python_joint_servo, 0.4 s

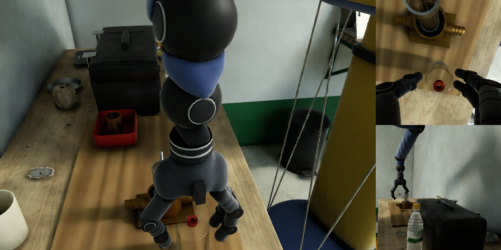R joints 89 -3 -118 80 -62 4 6, 732 192 81, 0 0 -100, -98 22 0, 73, tips 0 -48 176, 15 47 178, -15 47 178. Torso joints 925. Camera 892 490 531, -38 -74 -56, -88 47 -1
arm.servo_j([1.550, -0.050, -2.067, 1.389, -1.083, 0.063, 0.107])
arm.gripper.move(0.073)
arm.move_thumb(0.000, -0.048, 0.176)
arm.move_index(0.015, 0.047, 0.178)
arm.move_middle(-0.015, 0.047, 0.178)
torso.move(0.925)

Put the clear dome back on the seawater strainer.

arm.servo_j([1.550, -0.051, -2.068, 1.390, -1.080, 0.063, 0.109])
arm.gripper.move(0.064)
arm.move_thumb(0.000, -0.043, 0.176)
arm.move_index(0.015, 0.042, 0.178)
arm.move_middle(-0.015, 0.042, 0.178)
